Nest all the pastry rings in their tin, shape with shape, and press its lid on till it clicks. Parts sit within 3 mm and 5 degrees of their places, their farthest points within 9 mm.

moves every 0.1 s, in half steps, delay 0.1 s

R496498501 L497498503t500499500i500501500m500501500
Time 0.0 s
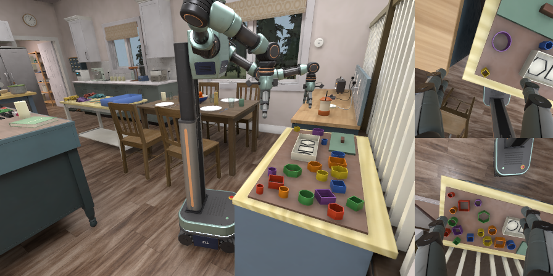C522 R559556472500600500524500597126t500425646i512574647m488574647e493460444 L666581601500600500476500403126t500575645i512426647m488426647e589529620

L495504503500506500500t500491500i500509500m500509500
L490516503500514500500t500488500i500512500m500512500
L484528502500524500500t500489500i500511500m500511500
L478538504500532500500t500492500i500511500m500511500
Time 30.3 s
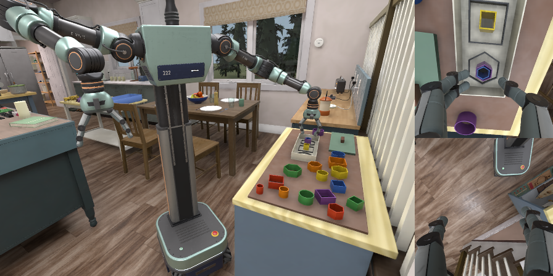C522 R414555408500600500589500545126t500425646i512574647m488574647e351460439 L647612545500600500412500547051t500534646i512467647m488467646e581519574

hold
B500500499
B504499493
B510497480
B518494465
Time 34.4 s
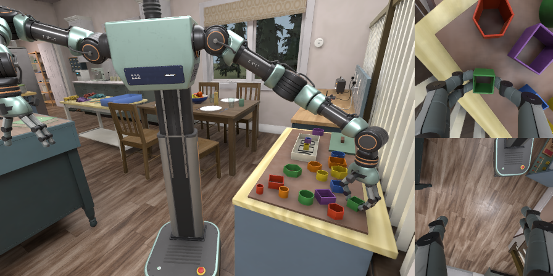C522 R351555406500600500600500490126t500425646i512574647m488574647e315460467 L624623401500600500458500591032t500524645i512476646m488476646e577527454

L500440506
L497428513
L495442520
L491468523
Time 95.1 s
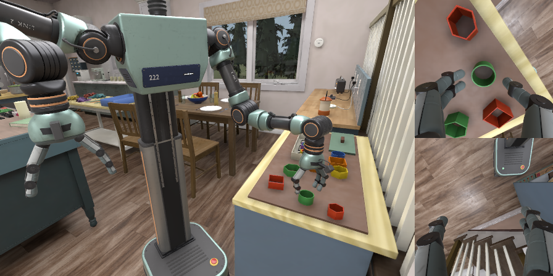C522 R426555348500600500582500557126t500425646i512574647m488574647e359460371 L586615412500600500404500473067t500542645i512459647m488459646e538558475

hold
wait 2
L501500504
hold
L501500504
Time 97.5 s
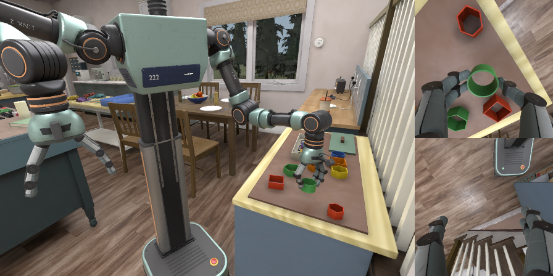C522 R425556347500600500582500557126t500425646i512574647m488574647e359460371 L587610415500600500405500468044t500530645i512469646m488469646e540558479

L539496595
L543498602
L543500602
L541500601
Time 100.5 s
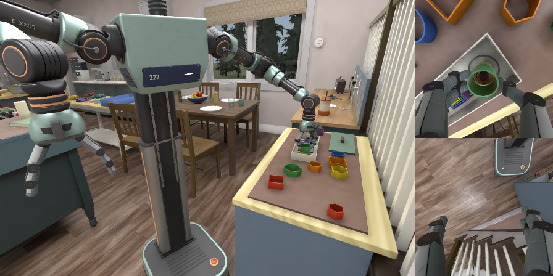C522 R426555348500600500582500557126t500425646i512574647m488574647e359460371 L623615502501600501405501468044t500531645i512469647m488469647e568513541

L499510502
L499510502500500500500
L498510501
L498510501
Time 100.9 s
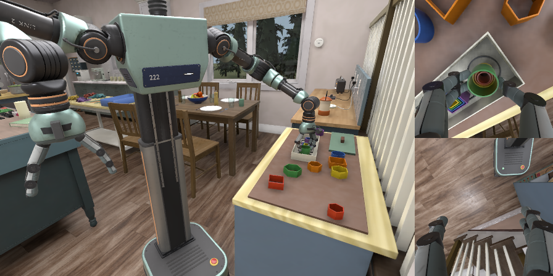C522 R426555348500600500582500557126t500425646i512574647m488574647e359460371 L623618502500600501405501468044t500531645i512469647m488469647e566518540

L500510500
L498510501
L498510501
L498510501
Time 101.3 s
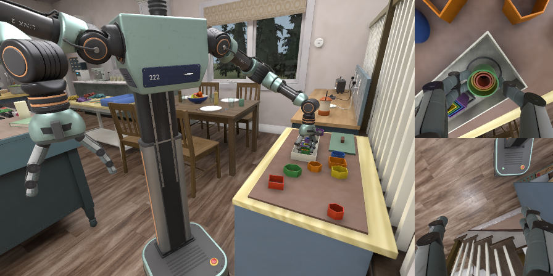C522 R426555348500600500582500557126t500425646i512574647m488574647e359460371 L623620502500600501405501468044t500531645i512469647m488469647e565521539

L498510501
L498510501
hold
hold
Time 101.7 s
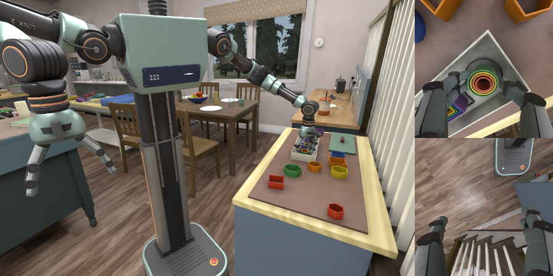C522 R426555348500600500582500557126t500425646i512574647m488574647e359460371 L623622502500600501405501468044t500531645i512469647m488469647e563525538

L499498502
hold
Lt500491498i500507498m500507498
L499500502t500496499i500503499m500503499
Lt500501500i500499500m500499500
Lt500502500i500498500m500498500
Lt500503500i500497500m500497500
Lt500504500i500496500m500496500
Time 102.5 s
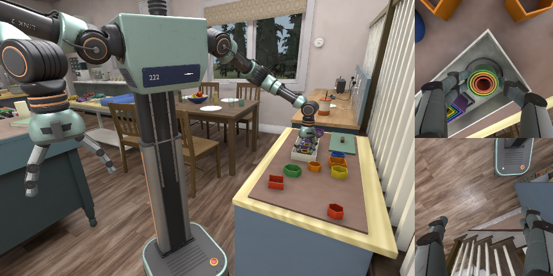C522 R426555348500600500582500557126t500425646i512574647m488574647e359460371 L623623502501600501405501468049t500533645i512467647m488467646e563525538

L498494501t500510500i500490500m500490500
L498468499498506501500t500513500i500488500m500488500
L495436495498514501500
L477438477498520501500m500495500
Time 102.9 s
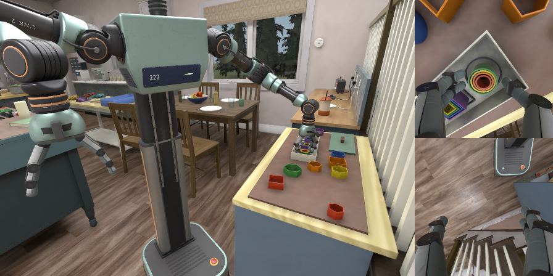C522 R426555348500600500582500557126t500425646i512574647m488574647e359460371 L623619502500600500404500471068t500543645i512458647m488458647e564522539

L458464457501520502500t500502500
L441486439501520502500
L431492427500520500500
L424496421498520501500
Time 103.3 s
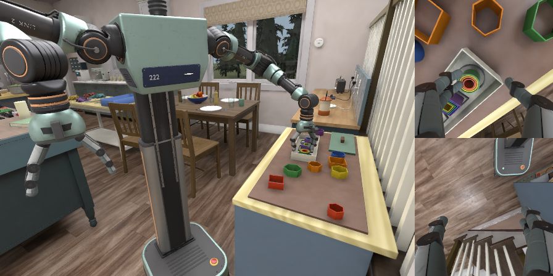C522 R426555348500600500582500557126t500425646i512574647m488574647e359460371 L614612492500600500401500485075t500547645i512455647m488455647e568511542

L423498419498520501500
L423498419500520500500
L423498419500520500500
L426498420500520500500
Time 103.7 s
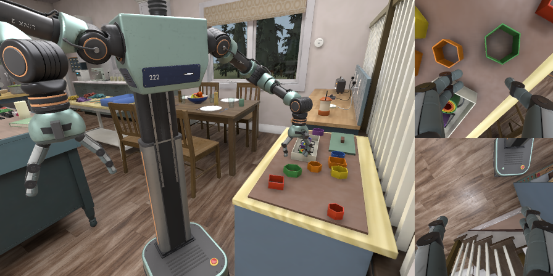C522 R426555348500600500582500557126t500425646i512574647m488574647e359460371 L598612475500600500400500500075t500547645i512455647m488455647e562524540

L426500420500520500500
L423498419500520500500
L423498419500520500500
L426498420500520500500
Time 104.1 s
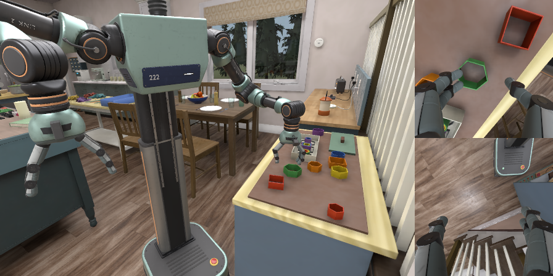C522 R426555348500600500582500557126t500425646i512574647m488574647e359460371 L581612456500600500401500516075t500547645i512455647m488455647e545549527

L426500420500520500500
L435508432500520500500
L449520447500518500500
L469520469501512502500
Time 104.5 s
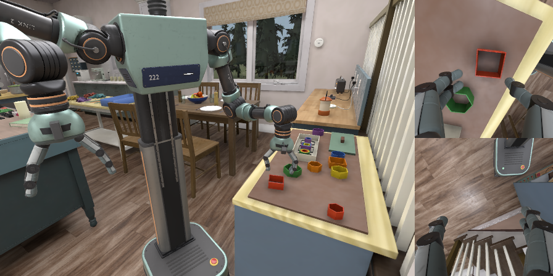C522 R425556347500600500582500557126t500425646i512574647m488574647e359460371 L568614441500600500404500529075t500547645i512455647m488455647e528562509

L487510489
L498504501
hold
hold
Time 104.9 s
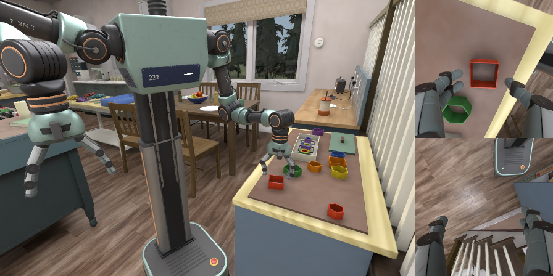C522 R426555348500600500582500557126t500425646i512574647m488574647e359460371 L566615439500600500405500531075t500547645i512455647m488455647e525563507

hold
L501518502t500497500i500502500m500503500
L499536504498502499500t500489500i500511500m500511500
L499540504t500488500i500512500m500512500
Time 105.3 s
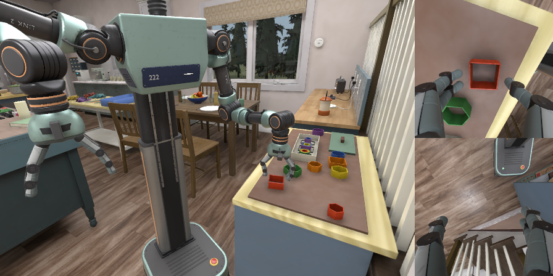C522 R425555347500600500582500557126t500425646i512574647m488574647e359460371 L567618439500600500405500531073t500545645i512455647m488456647e525563507

L499532502t500498500i500502500m500502500
L501518502t500495499i500504499m500504499
L501506502t500491498i500506499m500507499
Lt500488498i500509499m500509499
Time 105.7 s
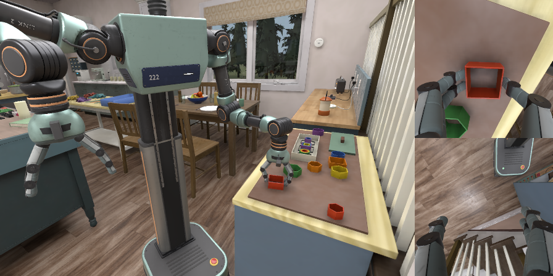C522 R425555348500600500582500557126t500425646i512574647m488574647e359460371 L566623439500600499405500532058t500538645i512463646m488463646e523563507

L501496502t500488498i500509499m500509499
L501482502i500509499m500509499
L501464502500498500500
L503442505500492500500
L509432512500484500500
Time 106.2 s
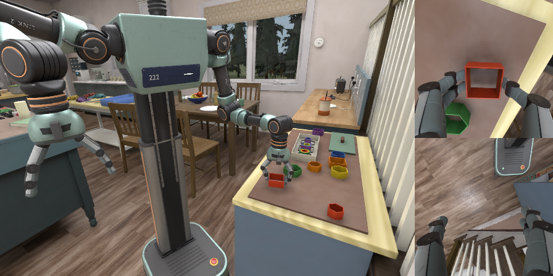C522 R425555348500600500582500557126t500425646i512574647m488574647e359460371 L566620439500600500405501532055t500536645i512464646m488464646e524563507

L527446524500476500500
L549468539501468502500
L570488554501464502500
L583496565500464500500
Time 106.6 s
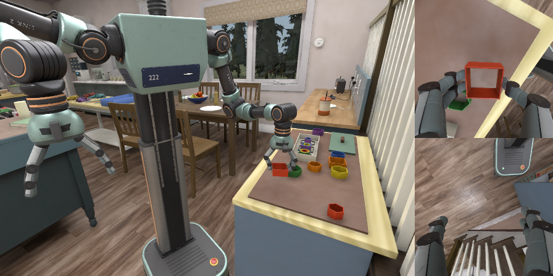C522 R425556347500600500582500557126t500425646i512574647m488574647e359460371 L572610444500600500401500516055t500537645i512464646m488464646e534559513

L585500571500466500500
L581500574500466500500
L578498577498464501500
L576498577498464501500
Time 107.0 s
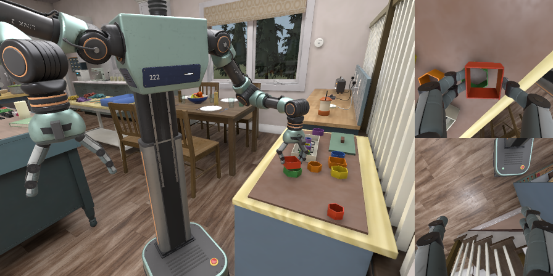C522 R426555348500600500582500557126t500425646i512574647m488574647e359460371 L591609459500600500401500488055t500537645i512464646m488464646e555540531

L577498581500466500500
L573498582499466498500
L569498583499466498500
L568498588500464500500
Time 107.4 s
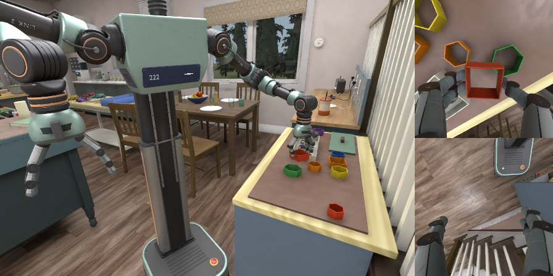C522 R426555348500600500582500557126t500425646i512574647m488574647e359460371 L604609474500600500406500467055t500537645i512464646m488464646e563526537

L564498589500464500500
L560498590500466500500
L559498594500466500500
L558498595500466500500
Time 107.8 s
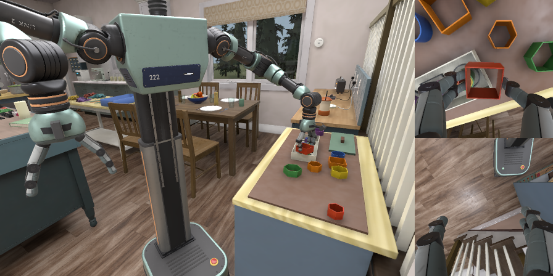C522 R426555348500600500582500557126t500425646i512574647m488574647e359460371 L618609492500600499417500444055t500537645i512464646m488464646e569511541

L554498596501466498500
L549500595501466498500
L541504588502464499500
L533510572500466500500
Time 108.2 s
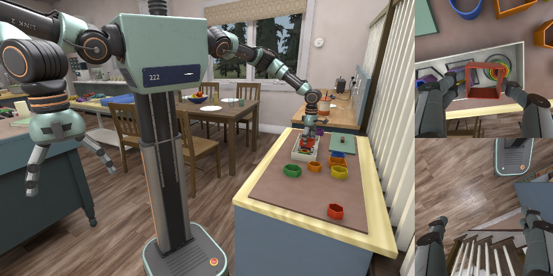C522 R426555348500600500582500557126t500425646i512574647m488574647e359460371 L631610514500600500436500423055t500537645i512464646m488464646e571506541

L519514551500472500500
L509512527500482500500
L503508510
L499504502
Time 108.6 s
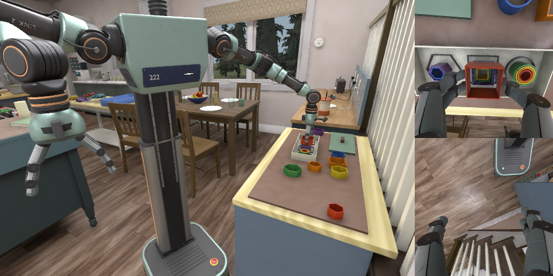C522 R426555348500600500582500557126t500425646i512574647m488574647e359460371 L635612523500600499450499413055t500537645i512464646m488464646e569513540

hold
L498498501
hold
hold
hold
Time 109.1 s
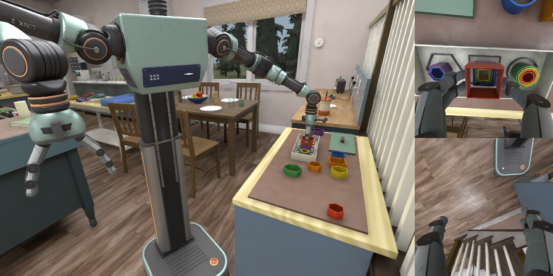C522 R426555348500600500582500557126t500425646i512574647m488574647e359460371 L635613523500600500450500413055t500537645i512464646m488464646e569513540

hold
L498496499500498500500
L496496499
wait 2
L498498501
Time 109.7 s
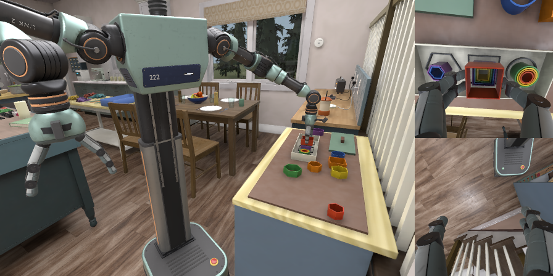C522 R426555348500600500582500557126t500425646i512574647m488574647e359460371 L635613522500600500451500413055t500537645i512464646m488464646e569513540

hold
L496500501500502500500
L494502502499504498500
L494504502
L496506501
L498510501
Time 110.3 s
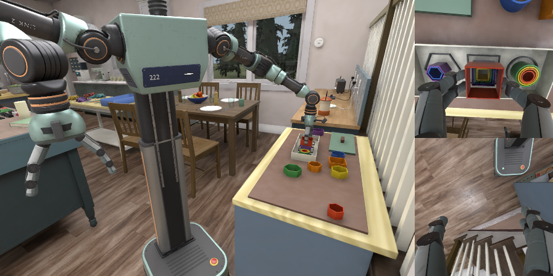C522 R426555348500600500582500557126t500425646i512574647m488574647e359460371 L634614523501600500449500414055t500537645i512464646m488464646e569513540

L498510501
L498510501
L498510501
L499510502
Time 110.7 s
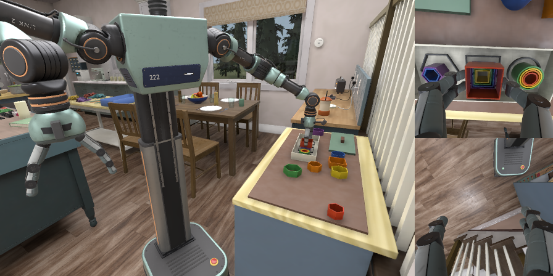C522 R426555348500600500582500557126t500425646i512574647m488574647e359460371 L634617522501600500450500414055t500537645i512464646m488464646e568516539

L501510502
L501510502
L500510500
L498510501
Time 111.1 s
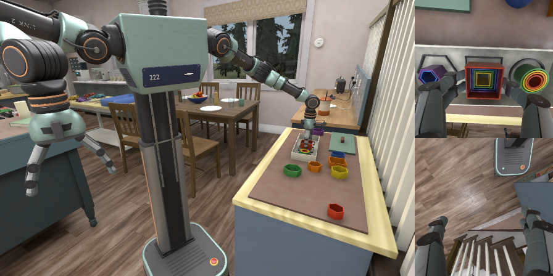C522 R426555348500600500582500557126t500425646i512574647m488574647e359460371 L635619523501600499450500414055t500537645i512464646m488464646e567520537

L498510501
L498510501
L498510501
L499506502
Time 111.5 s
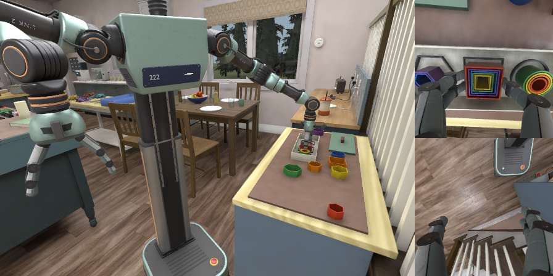C522 R426555348500600500582500557126t500425646i512574647m488574647e359460371 L635622523501600500450500414055t500537645i512464646m488464646e566523536

hold
L496500501
hold
hold
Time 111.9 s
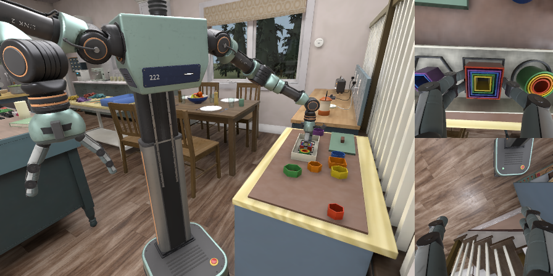C522 R426555348500600500582500557126t500425646i512574647m488574647e359460371 L634622523501600500450500414055t500536645i512464646m488464646e566524535

L499500502t500493499i500505499m500506499
Lt500499500i500501500m500501500
Lt500501500i500499500m500499500
Lt500502500i500497500m500497500
L498498501t500503500i500496500m500496500
L500492500t500506500i500494500m500494500
